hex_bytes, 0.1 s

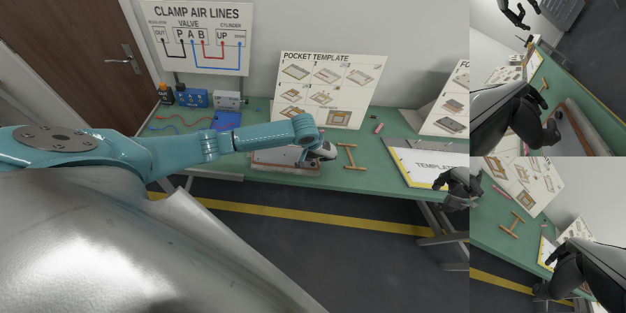R 521 382 152, 23 97 -2, 47 -9 88, 29, tips 15 16 125, 16 77 126, 6 44 74. L 301 486 336, 7 96 27, -100 5 7, 12, tips 18 -28 107, 17 -66 108, 7 -43 73. Base. Head 38 54. Camera 536, 0 81 59, 100 0 0

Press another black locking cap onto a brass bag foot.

800800800800800800B1C8008008008008008008008008007BD87A7B37C57F6720DF8800800800800800800800800800800800800800800
